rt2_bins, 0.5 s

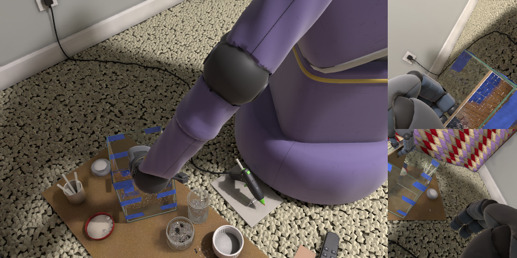R 336 34 386, -10 0 -100, 100 0 -10, 83, tips 17 -11 104, 26 92 107, 7 92 107. L 582 289 251, 23 -13 -96, -23 96 -19, 1, tips 17 -32 104, 26 -48 107, 7 -48 107. Camera 457 747 942, -1 -65 -76, -100 2 0

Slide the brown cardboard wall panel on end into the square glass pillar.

0 128 128 128 128 128 128 0 128 128 128 128 128 128 128 128 128 128 128 130 128 128 128 224 128 132 128 128 126 128 128 126 128
